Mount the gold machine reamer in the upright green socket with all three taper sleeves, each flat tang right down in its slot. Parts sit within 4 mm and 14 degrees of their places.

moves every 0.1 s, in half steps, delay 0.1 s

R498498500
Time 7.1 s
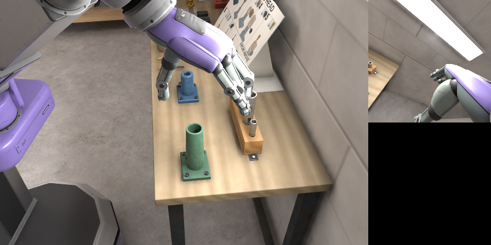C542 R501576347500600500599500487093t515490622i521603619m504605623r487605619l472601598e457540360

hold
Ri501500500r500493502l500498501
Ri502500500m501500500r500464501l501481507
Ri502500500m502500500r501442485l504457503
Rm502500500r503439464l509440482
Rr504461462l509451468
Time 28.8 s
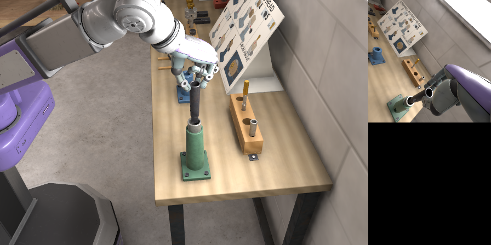C542 R499611402500600500589500546017t514531621i524561623m506564622r493529564l483531556e455574394

R500530500
R498534500
R498544502
R498554502500502498500
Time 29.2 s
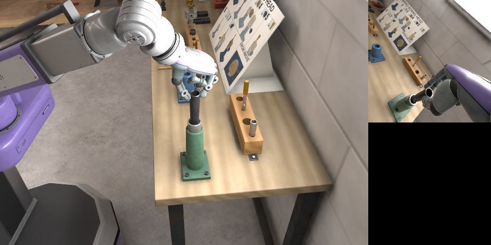C542 R499618402500600500589500546017t514531621i524561623m506564622r493529564l483531556e455580395

R498550502
R498538502
R498528500
R498524500
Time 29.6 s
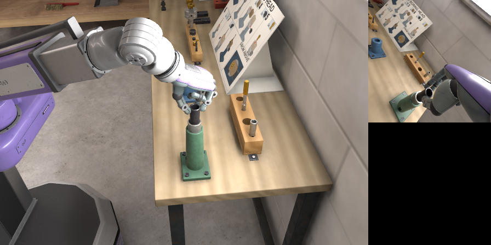C542 R499628402500600500589500545017t514531621i524561623m506564622r493529564l483531556e454588396

R498522500
R498520500
R498512500
hold
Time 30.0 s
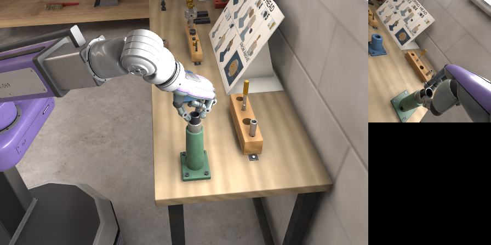C542 R499633402500600500589500545017t514531621i524561623m506564622r493529564l483531556e454592396

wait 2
Rt501506499i499496499m500497499r500500499
Rt500501500i500501500m500501500r500500499
Rt500499500r499500500
Ri500501500m500501500r499500500
Rt500499500i500501500m500501500r500501500
Rt500499500r500500499
Rt500496500i500504500m500504500r500500499
hold
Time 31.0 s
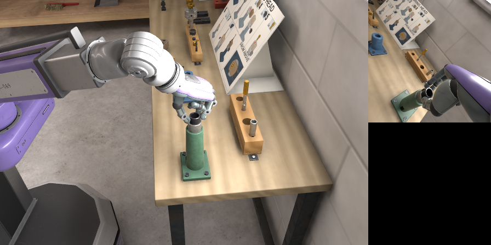C542 R499633402500600500589500545023t514528622i524564623m506567622r493529564l483531556e454592396

Ri500503500r500500501l500500501
Rt501498500i500504500r499500503l499500505
Rm500501500r499501510l500499507
Ri500503500l500501507
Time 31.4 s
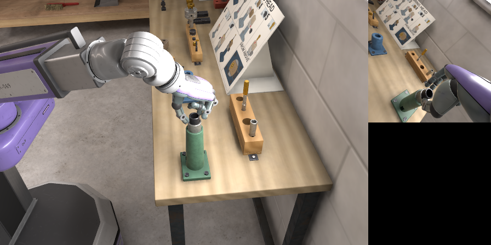C542 R499633402500600500589500545029t514525621i524569623m506570622r492529566l482530559e454592396

R500488498m501501500l500501505
R500468498i500501500r500501505l500502507
R510456503500498500500t501501500i500501500r500501504l500501507
R529454511t501506499i500499500m500498500r500501501l500501504
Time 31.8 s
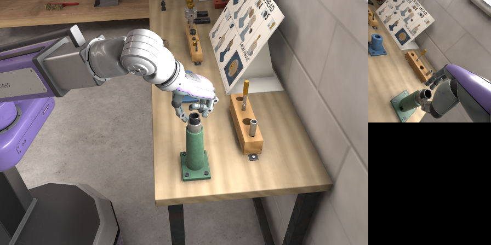C542 R499628403501600500589500545031t515524621i524571623m507571622r492531577l482532568e455588396

R554478521502496502500t500500501i500502500m500501500r500501501l500501503
R573510530t500504499i500499500m500499500r500500499l500500501
R583536533500498500500t500497501m500501501r500500501l500500501
R585546534500498498500i500499500
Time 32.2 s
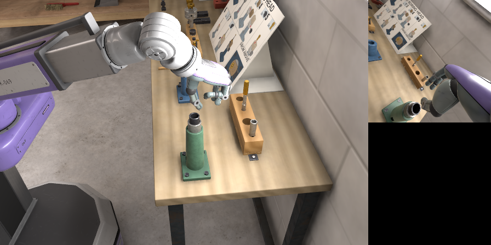C542 R511628407499600500588501547028t515527621i524571623m507570622r492531578l482532570e468587399

R585546534500496498500
R583546535
R577544531500498498500
R564540524500498498500
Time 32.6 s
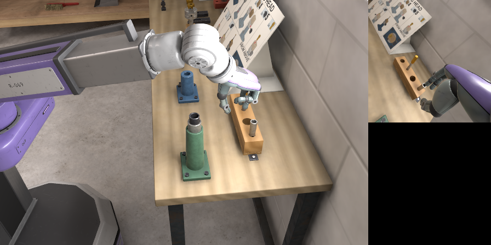C542 R528637414499600500587501549031t515525622i524570623m507571623r492531579l482532570e484594404

R548536520
R531534511
R513524507
R504512502
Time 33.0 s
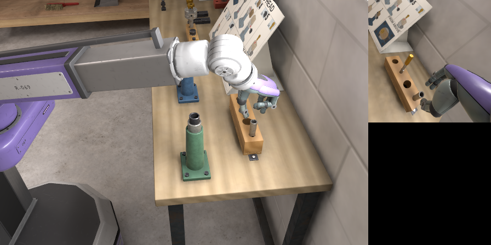C542 R538645417499600500587501550031t515525622i524570623m507571623r492531579l482532570e492600406

R498502500
hold
hold
R496514498t500502500m500497500
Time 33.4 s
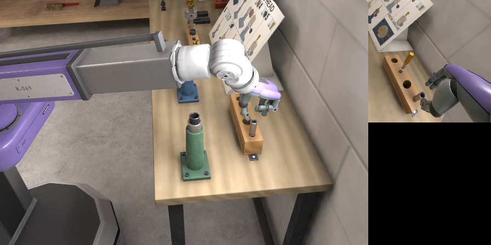C542 R538646418500600500587500550031t515525622i524570623m507571623r492531579l482532570e491601406

R496530498t500504500i500497500m500496500
R496536498
R496530498i500497500
R496518498t500504499i499500500m500497499r500500499
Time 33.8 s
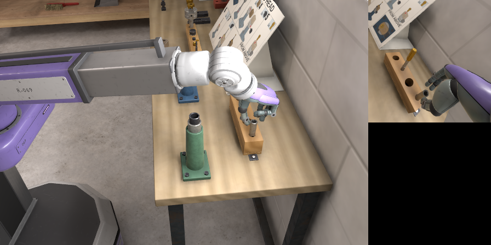C542 R537652417500600500587500549024t515528622i524568623m507567623r492531579l482532570e491606406

R498506500t500508498i499498500m500495499r500499496l501500498
R498498500t499500500i500499500m499500500r500500499l500501501
Rt500499500i501500500m500499500
Rt500501501i501498500m500497500
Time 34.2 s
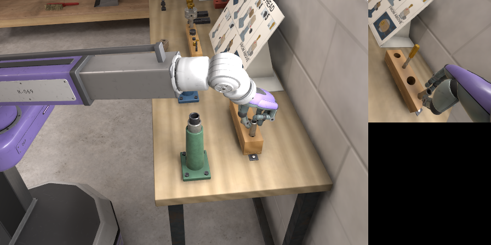C542 R537653418500600500587500549018t515532621i523566623m506565623r492531577l482532569e491607406

Ri500497500l500500501
Rt500504500m500496500
Rt500504500i500496500m500496500
Rt500499500m500501500
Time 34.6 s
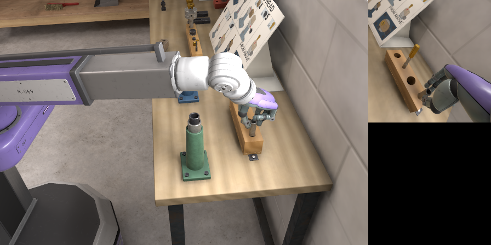C542 R537653418500600500587500549014t515533622i524563623m506561623r492531578l482532570e491607406

Ri500496500m500501500
Ri500496500
Ri500495499
Rt500504499i500499500m500498499
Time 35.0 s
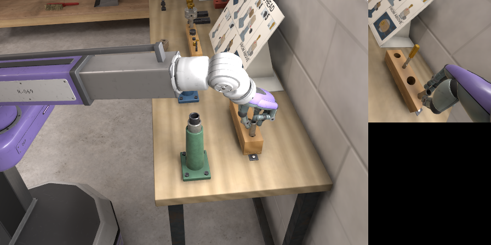C542 R537653418500600500587500549014t515532622i524560622m506562623r492531578l482532570e491607406

Rt501509498i499498500m500496499r500499497l501500498
Rt500508498r500499496l501499496
R498494498i499497499r500499496l502499496
R498476498t500507498i499496499m499495498r500499496l502499496
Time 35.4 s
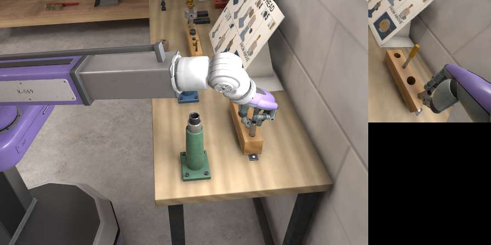C542 R537653418500600500587500549012t515534622i524559622m507562623r492531575l482532568e491607406

R498454500t501508497r500499496l502500496
R498434500500502500500r500499496l501499496
R498426498500508500500t501510497i499495499m500494498r500499496l501499496
R492424497500520500500t501511496i499494498m500493497r500499496l500499496
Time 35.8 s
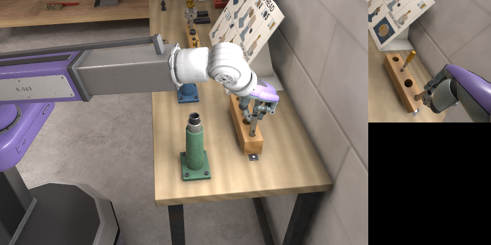C542 R537644417500600500587500549011t515534622i523559622m506561623r492529571l484531562e491598406

R483430493500532500500t501512496r500499496
R479448492500540500500m500493497r500499496
R477464490500540498500r500500496l501501498
R473470490500540498500
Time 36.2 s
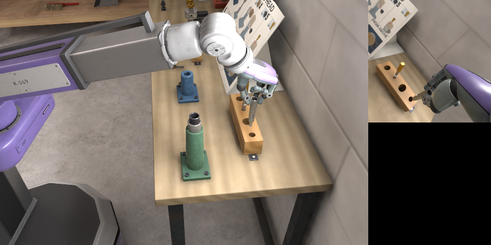C542 R534632416500600500596500528010t515534622i523558622m506561623r492528567l483530559e484589410

R467464487500540500500
R465462485500540500500r499500497l500501500
R465462485500540500500
R463462485500540500500
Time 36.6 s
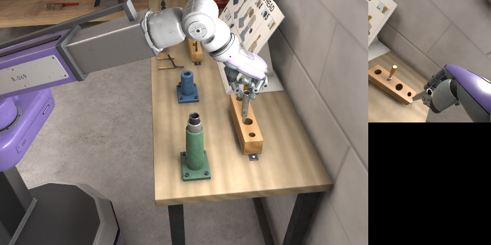C542 R528625414500600500600500500010t515534622i523558622m506561623r492529565l483531557e476583415

R463462485498540500500
R463462485498540500500
R463462485500540500500
R465464485500540502500
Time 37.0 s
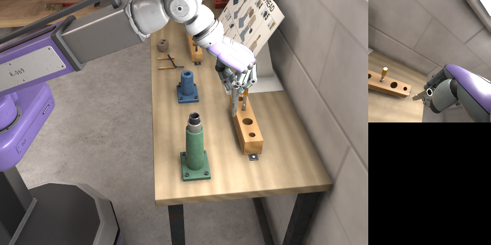C542 R521618411501600500596499472010t515534622i523558622m506561623r492529564l483531557e469578419

R467466485500540502500
R469470487500540502500
R471474489498540500500
R471478489498538500500
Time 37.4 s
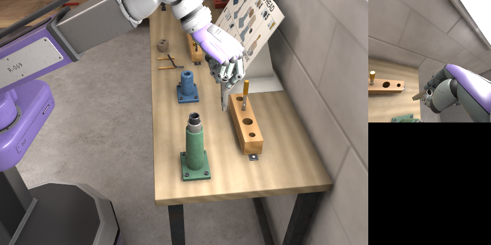C542 R515612408501600501584500446010t515534622i523558622m506561623r492529564l483531557e466573423

R467482487500538502500t500512496
R458482482500536502500
R452484480500534502500
R452488480500532500500
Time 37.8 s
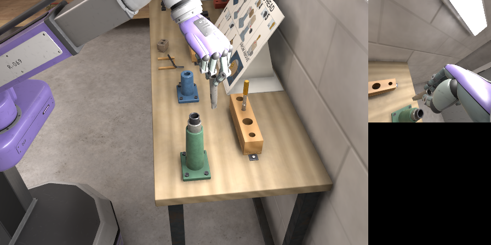C542 R507608405501600500567500426010t515534622i523558622m506561623r492529564l483531557e463570426

R456494482500530502500
R467498487498524502500
R479500490498516502500
R488500495500510500500
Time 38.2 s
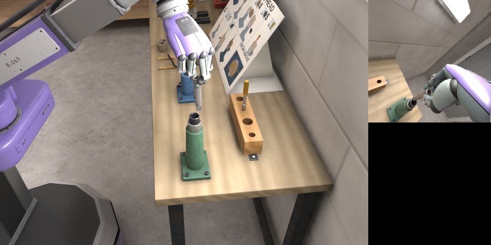C542 R500607402501600500552500415010t515534622i523558622m506561623r492529564l483531557e460570427

hold
R498498500500500502500
hold
hold
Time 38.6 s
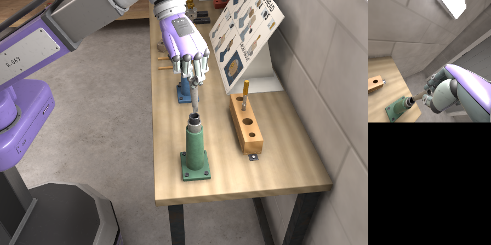C542 R499608402500600500550500413010t515534622i523558622m506561623r492529564l483531557e460570427

R496508498
R492518497
R494524497
R496526498
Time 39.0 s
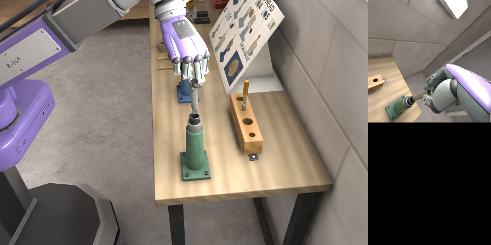C542 R498610402500600500550500413010t515534622i523558622m506561623r492529564l483531557e459573426

R500526500
R500528500
R502534500
R502542500
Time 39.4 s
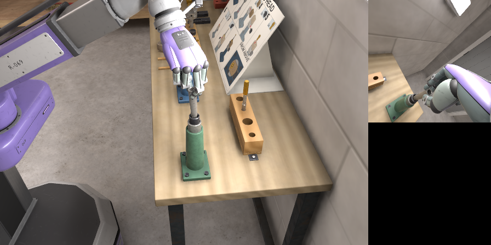C542 R498616402500600500550500413010t515534622i523558622m506561623r492529564l483531557e459578427

R504542500
R502536500500502498500
R500530500
R500524500
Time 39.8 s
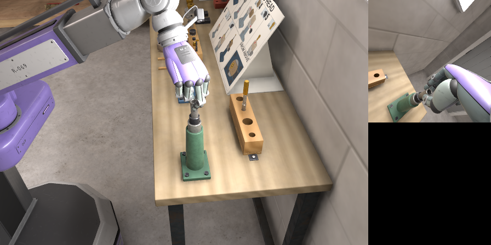C542 R499625402500600500549500413010t515534622i523558622m506561623r492529564l483531557e459585427

R500522500
R498518498
R498510498
hold
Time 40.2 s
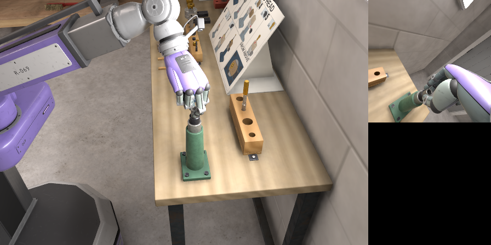C542 R499629402500600500549500413010t514534622i523558622m506561623r492529564l483531557e459588427

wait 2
Rt500506498i500498500m500496499r500500499
Rt501500500i500499500m500499500r501500500l501500500
Rt500499500i500501500m500501500r499500500l500500499
Rr499500500l499500500
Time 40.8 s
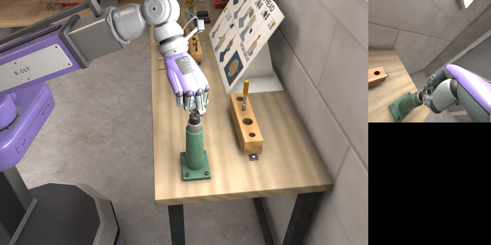C542 R499629402500600500549500413012t515533622i524559622m506561623r492529565l483531556e459588427

Rt500499500i500502500m500501500l500500501
Ri500503500m500501500l500500501
Rt500495500i500506500m500506500l501500501
Rt500494500i500508500m500507500r500500503l500501504
Rm500505500r500502509l500500506
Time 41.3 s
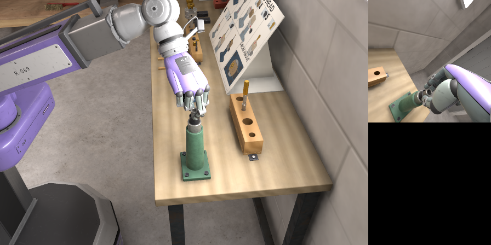C542 R499629402500600500549500413020t515530622i524563622m506566623r491529565l482531557e459588427

Rl500500510
Rr500501506l500500506
Rr500501505l500501506
R498486498r500501503l500501502
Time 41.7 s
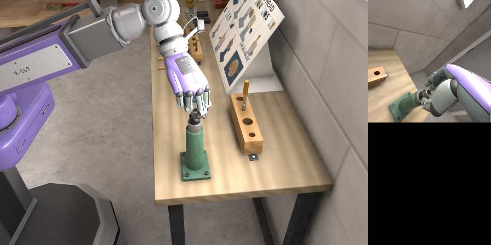C542 R499629402500600500549500413027t514526622i524568622m506569623r491530574l482531565e459588427

R498462498r500501503l500501502
R509448513500498500500t501498500i500502501m500502500l500500503
R531450537500496500500l500500503
R554472561500494500500
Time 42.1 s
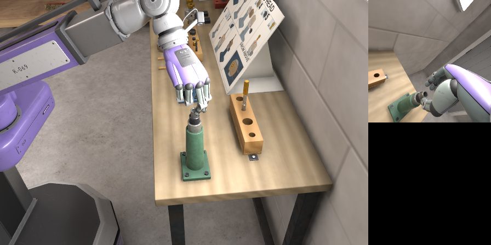C542 R501622404500600500550500413029t515525622i524570623m506570623r491531578l482532569e462581430

R565498576500494500500
R572518586
R574524588502496500500
R574524586502494500500
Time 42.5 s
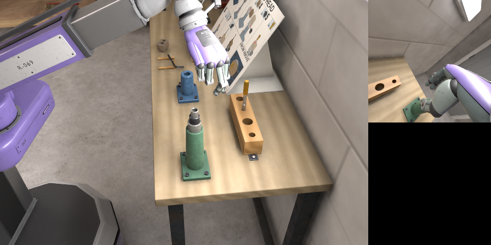C542 R514622420500600499553500415031t515524622i524570623m506571623r491531578l482532570e475582443

R574522586
R568522582500494498500
R561522573
R547524554502496498500
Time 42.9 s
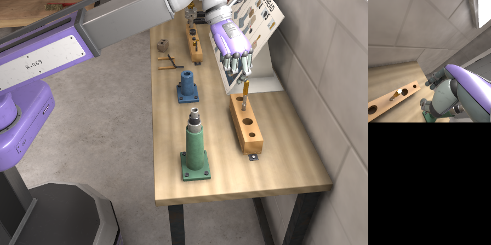C542 R529627437500600499556500417031t515524622i524570623m506571623r491531578l482532570e488586457

R531528535
R516524519502498500500
R505512508
hold
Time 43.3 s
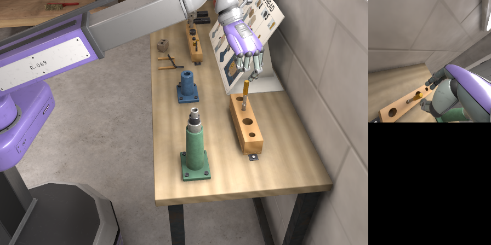C542 R536632444500600500557500418031t515524622i524570623m506571623r491531578l482532570e493589461

hold
hold
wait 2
R498496496
hold
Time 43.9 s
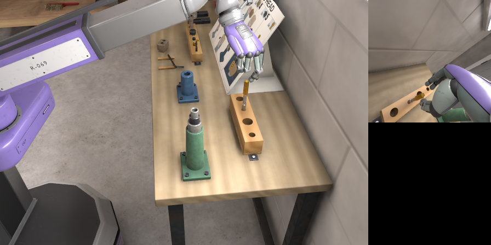C542 R535633444500600500557500418031t515524622i524570623m506571623r491531578l482532570e493589461

R498496496
hold
hold
R498516498t500504500i500496500m500496500
R496536500t500505499i500494499m500497499r500500499
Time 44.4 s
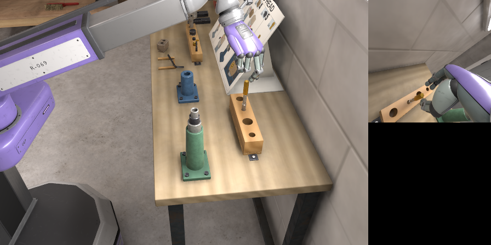C542 R535635444500600500557500418028t515526622i524569624m506569623r491531578l482532570e493590460

R496548500t500509498i500492499m500495499r500499496l501500498
R498546500t500502500i500499500m500498500r500500499l500500501
R498544500t500502500i500499500m500499500l500500501
R498538500t500498501i500502500
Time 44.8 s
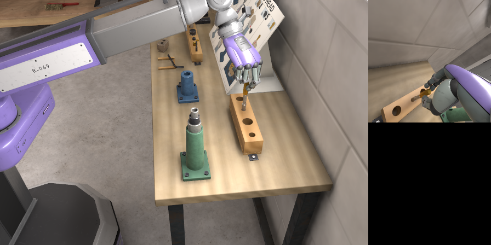C542 R535643444500600500557500418020t515530621i524565623m506566623r491531578l482532570e492599461

R498522498i500501500l500501501
hold
hold
Rt500501500i500498500m500499500
R498498498t500505500i500494499m500496500
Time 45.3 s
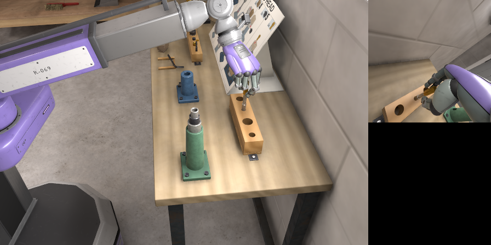C542 R535646444500600500557500418022t515529622i524566623m506566623r491531578l482532570e492601461

Ri500494499
Rt500504500i500495499m500496500
Rt500504500i500498500m500496500
Rm500496500
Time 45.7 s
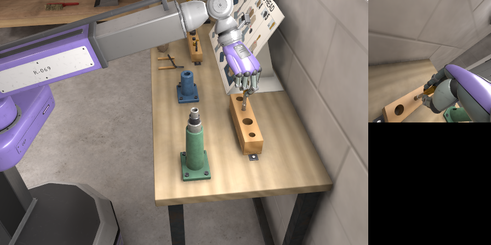C542 R535646444500600500557500418011t515534622i524559622m506562623r491531578l482532570e492601461

Rt500504500m500496500
Rt500499500i500497499m500496500
Ri500495499m500501500
Ri500496499
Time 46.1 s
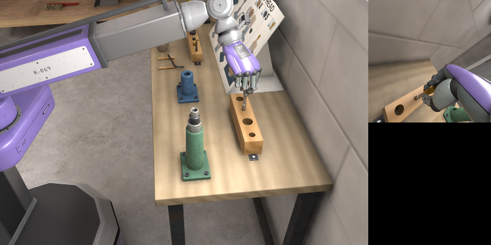C542 R535646444500600500557500418009t515534622i524557622m506559623r491531578l482532570e492601461

Rt500503499i500506501m500499499
Rt500508498i499505501m500495499r500499498l501500499
R498494498i499503501r500499496l501499496
R498476498t500505499m500496499
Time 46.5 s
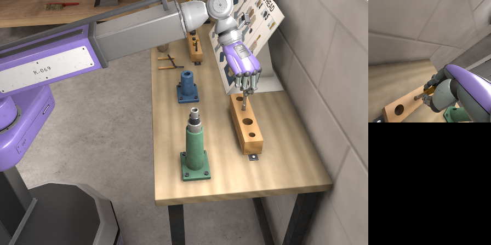C542 R535646444500600500557500418008t516537622i523561623m506559623r491531577l482532569e492601461

R498454498r500499496l501499496
R498432498500496500500m500495498r500499496l501500497
R496420496500490500500t499506498i500499500m500494498r500499496l501500497
R491422491500480500500t500507498i500498500r500499496
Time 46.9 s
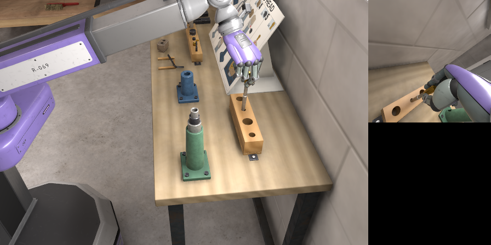C542 R535635444500600500560500420008t516537622i523560622m506559623r492530572l482531564e492591460

R484432483500470500500t500508497m500494497r500499496l501500497
R478446476500462500500t500509497i500498500m499493497r500499496l501500497
R473460470500460498500t500510496i500497499r500499496l501500496
R469464465500460498500m499492497r500500496
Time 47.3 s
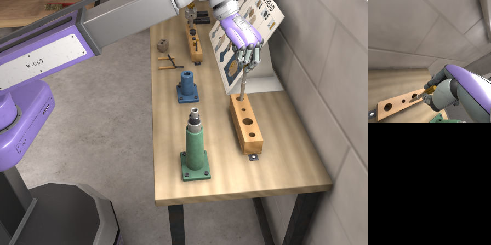C542 R532624440500600500577500436006t516538622i523559622m506558623r492528568l483531560e484582452

R466462461500460500500t500510496r500500496l501500498
R464458457502460500500m500491496
R464458457502460500500
R464460457500460500500
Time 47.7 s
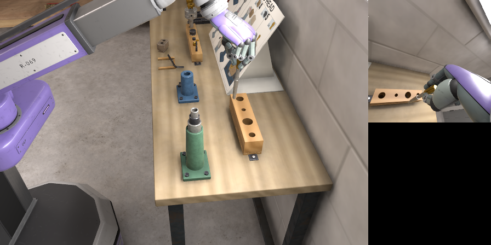C542 R525616432500600500592500460006t516538622i524559622m506558623r492528565l483531557e475576440

R464460459500460500500
R464460459500460500500
R464460459500460500500t499510497r500501498
R464460457500460500500
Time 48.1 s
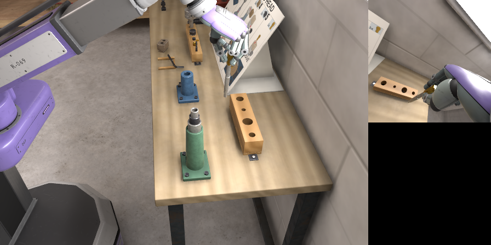C542 R518608424500600499599500488006t516538622i524559622m506558623r492528565l483531557e468570427

R464460457502460500500
R466462459502460500500
R469466463500460502500
R473472468500460502500
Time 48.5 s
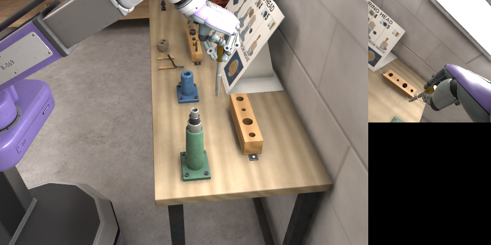C542 R512601417500600500599500516006t516538622i524559622m506558623r492529564l483531557e463564413

R475478470500462502500
R469480463500464500500
R460478453500464500500
R457484450502468500500
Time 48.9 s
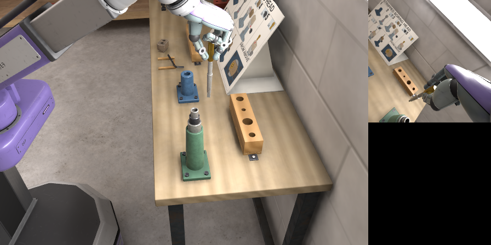C542 R505597409501600500591500541006t516538622i524559622m506558623r492529564l483531557e461560401

R460492453502470502500
R469498465500476502500
R480500478500484500500
R491500489500492500500
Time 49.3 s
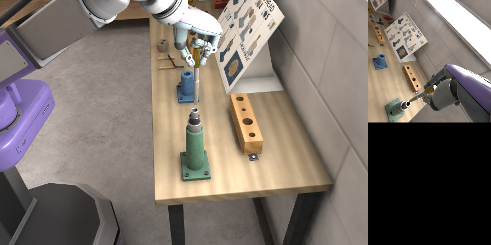C542 R499596402501600500583499556006t516538622i524559622m506558623r492529564l483531557e458559392

hold
Rt498510496
R498498500
hold
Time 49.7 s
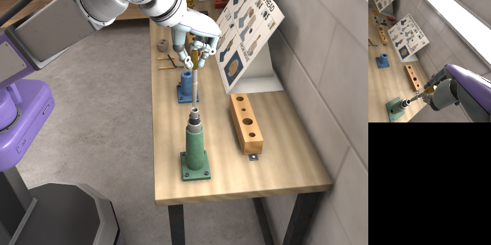C542 R499596401500600500582500558006t516538622i524559622m506558623r492529564l483531557e459560391

hold
hold
R498498500
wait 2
R498500500
R500504500
R500508500
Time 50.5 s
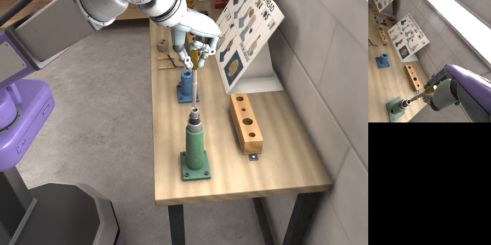C542 R499597402500600500582500557006t516538622i524559622m506558623r492529564l483531557e458560391

R500510500
R498508500
R498506500
R498506498
